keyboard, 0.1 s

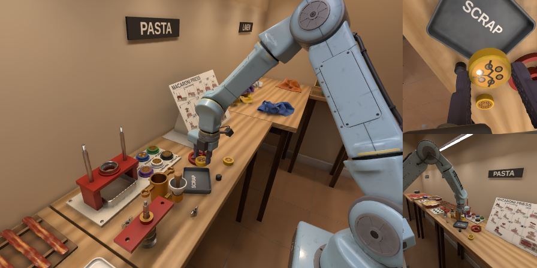R 49 431 598, 0 100 0, -77 0 64, 41. Base. Camera 528, 3 48 87, 100 -7 0

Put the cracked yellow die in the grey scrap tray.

> f10 w1 x9
